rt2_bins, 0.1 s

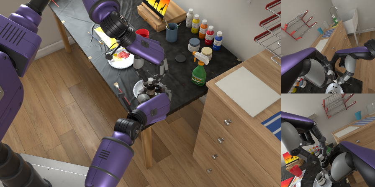R 673 462 200, -33 82 -47, 93 37 1, 38, tips 26 48 218, 41 113 219, 11 113 218, -17 75 98, -39 73 89. L 669 465 284, 1 -1 -100, -99 -11 -1, 20, tips 26 -57 218, 42 -102 220, 11 -105 219, -18 -75 98, -39 -73 89. Camera 865 -407 1339, -17 58 -80, 97 22 -5

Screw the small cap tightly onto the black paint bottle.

0 128 128 128 128 128 128 219 128 128 128 128 128 128 128 128 128 128 128 128 128 128 128 128 128 127 128 128 128 247 128 127 128 128 128 128 128 128 128 128 128 128 128 128 128
